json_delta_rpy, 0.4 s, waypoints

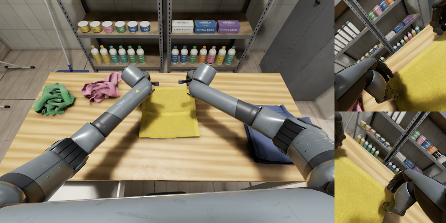R 657 -151 850, 0 1 -100, 100 0 0, 36, tips 16 21 123, 26 73 125, 6 73 125, -15 73 121. L 661 78 848, -1 0 -100, -99 10 1, 35, tips 17 -21 124, 26 -72 125, 6 -72 125, -15 -73 121. Base. Head -3 58. Camera 119 -3 1485, 53 -3 -85, -5 -100 0

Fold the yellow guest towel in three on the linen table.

{"right": {"position": {"x": 8.1, "y": -1.0, "z": -14.9}, "rotation": {"roll": 0.1, "pitch": -0.7, "yaw": -0.1}, "thumb": {"thumb_x": 0.1, "thumb_y": -0.3, "thumb_z": 0.0}, "index": {"index_x": -0.3, "index_y": -0.4, "index_z": 0.0}, "middle": {"middle_x": 0.0, "middle_y": 0.5, "middle_z": 0.0}, "ring": {"ring_x": 0.3, "ring_y": -0.6, "ring_z": -0.1}}, "left": {"position": {"x": 6.4, "y": -0.4, "z": -14.9}, "rotation": {"roll": 0.1, "pitch": -0.6, "yaw": 0.0}, "thumb": {"thumb_x": 0.0, "thumb_y": 0.7, "thumb_z": 0.0}, "index": {"index_x": -0.1, "index_y": -0.6, "index_z": 0.0}, "middle": {"middle_x": 0.0, "middle_y": -0.5, "middle_z": 0.0}, "ring": {"ring_x": 0.3, "ring_y": 0.4, "ring_z": -0.1}}}
